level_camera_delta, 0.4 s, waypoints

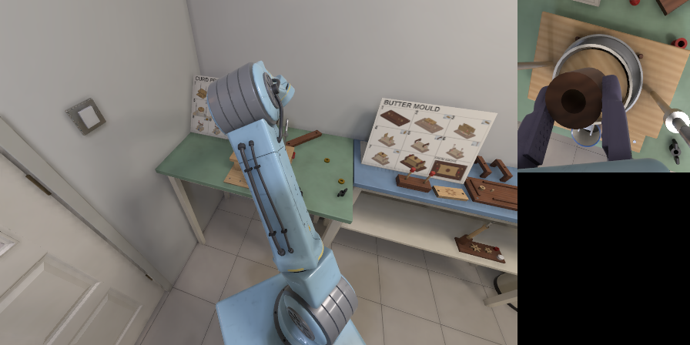R 43 439 712, -8 84 54, 99 1 14, 38. Base. Head -23 46. Camera 676, 0 72 70, 100 0 0

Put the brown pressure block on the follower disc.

R492515495500498500463 B500500500
